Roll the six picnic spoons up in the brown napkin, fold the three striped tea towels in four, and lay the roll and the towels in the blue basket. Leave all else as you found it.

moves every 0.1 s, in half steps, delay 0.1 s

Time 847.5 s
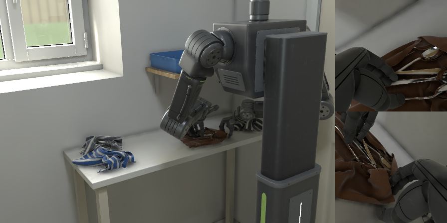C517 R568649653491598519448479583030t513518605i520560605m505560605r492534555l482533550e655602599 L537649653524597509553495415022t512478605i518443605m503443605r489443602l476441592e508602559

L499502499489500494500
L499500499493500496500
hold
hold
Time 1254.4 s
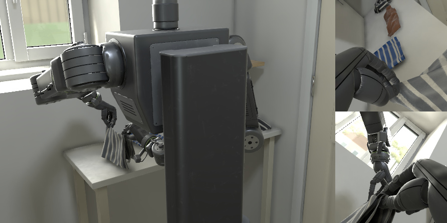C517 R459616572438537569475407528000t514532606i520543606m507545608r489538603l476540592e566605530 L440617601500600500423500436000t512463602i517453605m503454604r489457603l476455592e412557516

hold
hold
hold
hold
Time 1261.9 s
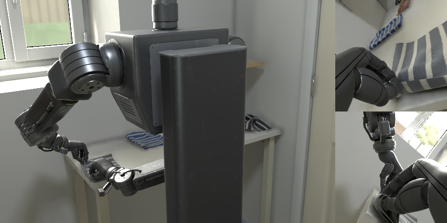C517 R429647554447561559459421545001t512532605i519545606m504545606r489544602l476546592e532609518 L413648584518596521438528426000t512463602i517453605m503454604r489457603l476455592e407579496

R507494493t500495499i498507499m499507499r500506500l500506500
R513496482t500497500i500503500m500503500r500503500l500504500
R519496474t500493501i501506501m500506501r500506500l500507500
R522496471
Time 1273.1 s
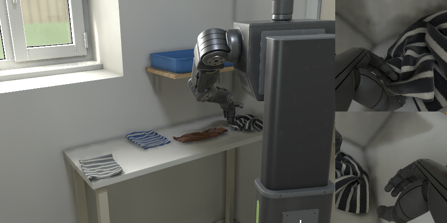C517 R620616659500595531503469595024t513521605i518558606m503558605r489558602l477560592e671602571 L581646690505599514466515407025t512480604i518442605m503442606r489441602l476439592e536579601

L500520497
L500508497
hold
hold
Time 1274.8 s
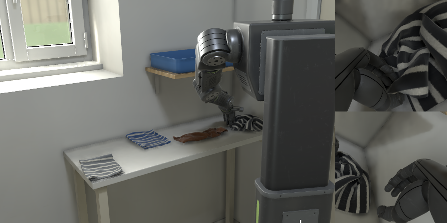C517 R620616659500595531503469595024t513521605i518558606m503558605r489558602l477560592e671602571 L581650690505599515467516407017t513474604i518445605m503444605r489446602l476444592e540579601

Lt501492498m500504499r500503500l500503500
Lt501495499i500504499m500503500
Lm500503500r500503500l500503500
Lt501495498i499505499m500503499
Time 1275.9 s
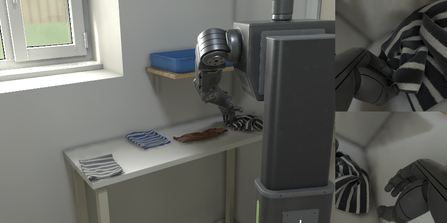C517 R620616659500595531503469595024t513521605i518558606m503558605r489558602l477560592e671602571 L581650690505599515467516407000t513463602i517451605m503450605r489453603l476452592e540579601

Lm501505498
Li499509497
Lt501488495
hold
Li500510497r500501500l500501500
Lm500506498
hold
Lt501487494i499510496r500502499
Lm500506498l501501500
hold
Li499510496
Lt501486494
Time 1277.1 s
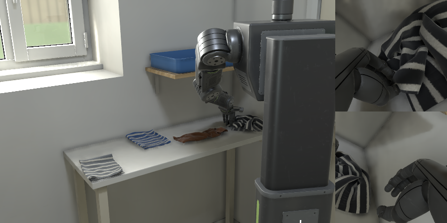C517 R620616659500595531503469595024t513521605i518558606m503558605r489558602l477560592e671602571 L581650690505599515467516407000t514464602i518451605m503452605r489456602l477455592e540579601

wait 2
L500484489504502499500i499511496m500506497
L501470480509502497500l500501500e442514486
L499458470513500496500r500501500e424522478
L498456466514500495500
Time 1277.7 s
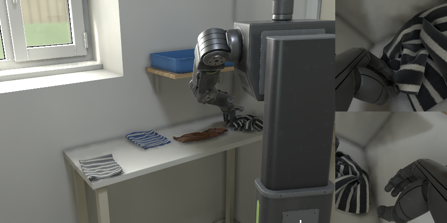C517 R620616659500595531503469595024t513521605i518558606m503558605r489558602l477560592e671602571 L581647688506598518466519408000t513464602i517451605m503452605r489456602l477455592e536580600

L498458463514500492500
L500462462513498493500
L501466458513498493500
L501468458513498496500
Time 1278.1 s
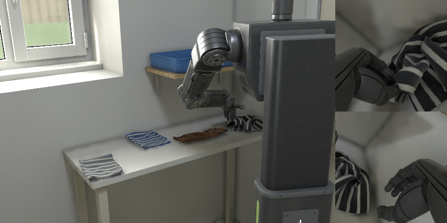C517 R620616659500595531503469595024t513521605i518558606m503558605r489558602l477560592e671602571 L581640682509596526467527409000t513463602i517451605m503452605r489457602l477456592e524585594

L498468458514498495500
L498468458514498495500
L500468456514498495500
L500468456513498496500
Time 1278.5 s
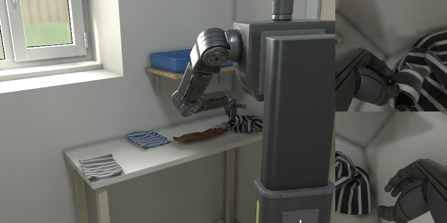C517 R620616659500595531503469595024t513521605i518558606m503558605r489558602l477560592e671602571 L581635676511593534469536412000t513463602i517451605m503452605r489457602l477456592e518590587

L500468456513498496500
L501470460511498495500
L501480472
L499490484
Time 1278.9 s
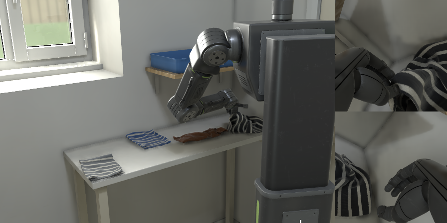C517 R620616659500595531503469595024t513521605i518558606m503558605r489558602l477560592e671602571 L581629669513590541472543414000t513463602i517451605m503452605r489457602l477456592e514594580

hold
L500498497
hold
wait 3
L500502500
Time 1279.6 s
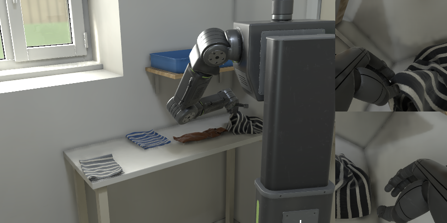C517 R620616659500595531503469595024t513521605i518558606m503558605r489558602l477560592e670602571 L581629668514590541472543414000t513463602i517451605m503452605r489457602l477456592e514595578

hold
hold
hold
hold
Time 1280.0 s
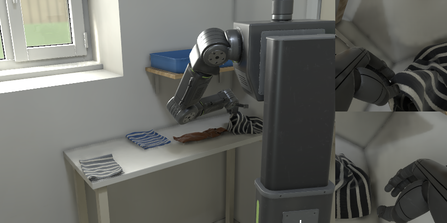C517 R620616659500595531503469595024t513521605i518558606m503558605r489558602l477560592e670602571 L581629668514590541472543414000t513463602i517451605m503452605r489457602l477456592e514595578

hold
hold
hold
hold
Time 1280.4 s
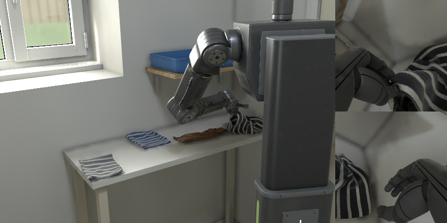C517 R620616659500595531503469595024t513521605i518558606m503558605r489558602l477560592e671602571 L581629668514590541472543414000t513463602i517451605m503452605r489457602l477456592e514595578

hold
R509508497504500499500 L505478487507498499500
R518516499510500499500 L509458478513496496500
R526524498513500499500 L512442469517496495500e494512476
R528524498514500500500 L512438466517496495500e494510479
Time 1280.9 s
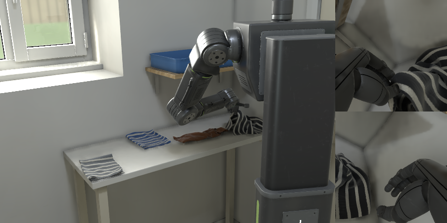C517 R621617660501594533503467594024t513521605i518558606m503558605r489558602l477560592e672602570 L582626667514589544473546415000t513463602i517451605m503452605r489457602l477456592e514596576

R528524498513500499500 L511440468517496495500
R527524499514500498500 L511440471517496495500
R521522499513500499500 L509440472517496495500
R517518498513500499500 L509438472518494496500
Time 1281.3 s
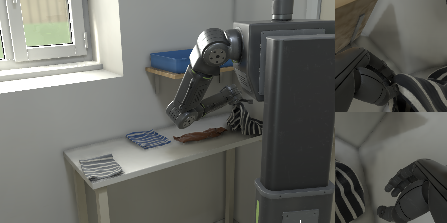C517 R626622660501592540503460592024t513521605i518557606m503558605r489558602l477560592e675602565 L584616662515583553476555420000t513463602i517451605m503452605r489457602l477456592e513598572

R513510496511498500500 L508436473520494495500
R511508497510498499500 L508436476520492495500
R509506497508498500500 L508436476517492495500e510508490
R507508499507498499500 L509436478517492495500
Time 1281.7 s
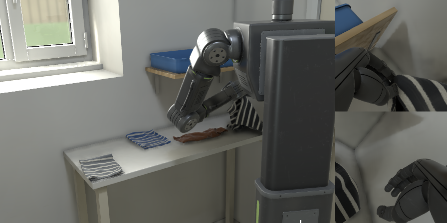C517 R629624660501589546502454589024t513521605i518557606m503558605r489558602l477560592e677602561 L586605658515577563481564426000t513463602i517451605m503452605r489457602l477456592e514600569

R506506497507498499500 L509436478518492496500
R506506497508496500500 L509436478518492496500
R506504497508496500500 L505434479518492496500
R506504497508498500500 L506434480518492496500
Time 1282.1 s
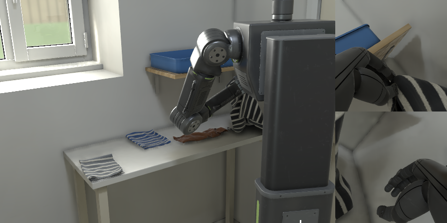C517 R630625660501586550501450586024t513521605i518557606m503558605r489558602l477560592e677602559 L587593654514569571486572432000t513463602i517451605m503452605r489457602l477456592e517601567

R504502499508498500500 L505434485518492496500e520504503
R501502499508498500500 L506434486520490498500e522502506
R500500497508498500500 L503434489520490498500e524502511
R499500496508498500500 L505434490520488498500t502486494e527502511
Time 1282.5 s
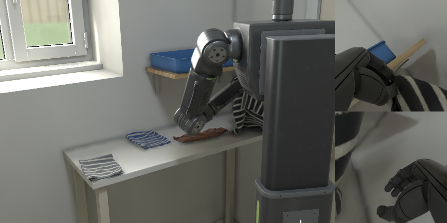C517 R631626660499584555500445584024t513521605i518557606m503558605r489558602l477560592e677602557 L588582652511561578491579440000t513463602i517451605m503452605r489457602l477456592e521602567

R499500496508498500500 L505434490520488498500
R500498497508496500500 L505432490521490496500
R500500497508496500500 L505432490520490498500
R500500497507498499500 L503436492520490498500
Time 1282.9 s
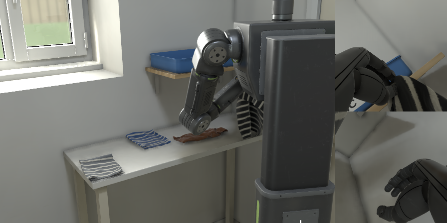C517 R631626660498581559498441581024t513521605i518557606m503558605r489558602l477560592e677602555 L589570651507551586495586449000t513463602i517451605m503452605r489457602l477456592e525603569

R499500499506498500500 L503456492
L500478494507496499500
R499498499
hold
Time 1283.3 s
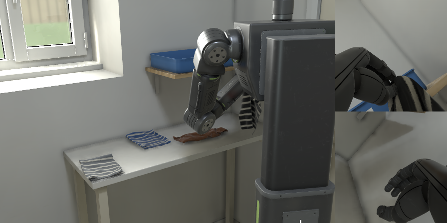C517 R631626660497579561497439579024t513521605i518557606m503558605r489558602l477560592e676603553 L590562650503544590498590456000t513463602i517451605m503452605r489457602l477456592e529603571

hold
hold
hold
hold
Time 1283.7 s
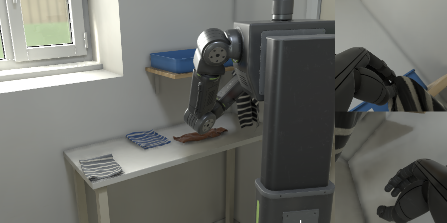C517 R631626660497579561497439579024t513521605i518557606m503558605r489558602l477560592e676603553 L590562650503543590498590457000t513463602i517451605m503452605r489457602l477456592e530603571

hold
hold
hold
hold
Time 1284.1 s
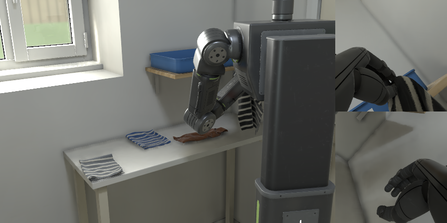C517 R631626660497579561497439579024t513521605i518557606m503558605r489558602l477560592e676603553 L590562650503543590498590457000t513463602i517451605m503452605r489457602l477456592e530603571

hold
hold
hold
hold
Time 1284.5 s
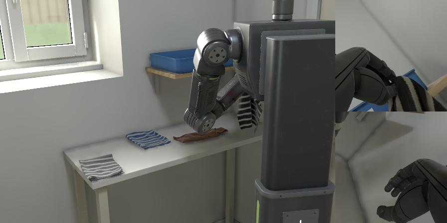C517 R631626660497579561497439579024t513521605i518557606m503558605r489558602l477560592e676603553 L590562650503543590498590457000t513463602i517451605m503452605r489457602l477456592e530603571

hold
hold
hold
hold
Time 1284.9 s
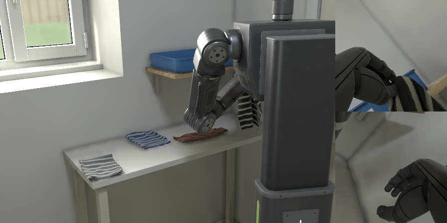C517 R631626660497579561497439579024t513521605i518557606m503558605r489558602l477560592e676603553 L590562650503543590498590457000t513463602i517451605m503452605r489457602l477456592e530603571

hold
hold
hold
hold
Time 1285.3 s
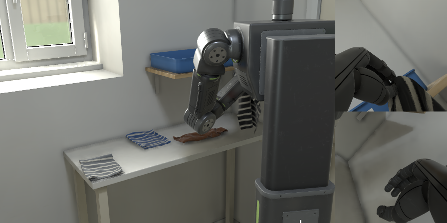C517 R631626660497579561497439579024t513521605i518557606m503558605r489558602l477560592e676603553 L590562650503543590498590457000t513463602i517451605m503452605r489457602l477456592e530603571

hold
hold
hold
hold
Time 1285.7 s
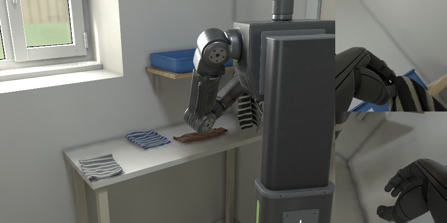C517 R631626660497579561497439579024t513521605i518557606m503558605r489558602l477560592e676603553 L590562650503543590498590457000t513463602i517451605m503452605r489457602l477456592e530603571

hold
hold
hold
hold
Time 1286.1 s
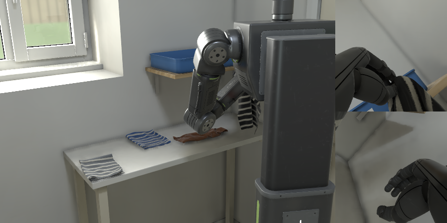C517 R631626660497579561497439579024t513521605i518557606m503558605r489558602l477560592e676603553 L590562650503543590498590457000t513463602i517451605m503452605r489457602l477456592e530603571

hold
hold
hold
hold
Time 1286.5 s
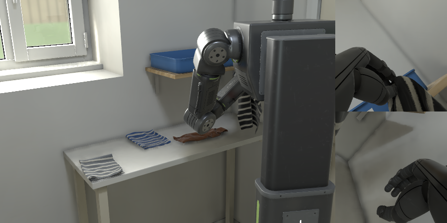C517 R631626660497579561497439579024t513521605i518557606m503558605r489558602l477560592e676603553 L590562650503543590498590457000t513463602i517451605m503452605r489457602l477456592e530603571

hold
hold
hold
hold
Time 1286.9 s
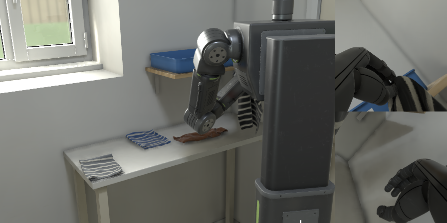C517 R631626660497579561497439579024t513521605i518557606m503558605r489558602l477560592e676603553 L590562650503543590498590457000t513463602i517451605m503452605r489457602l477456592e530603571

hold
hold
hold
B499501502
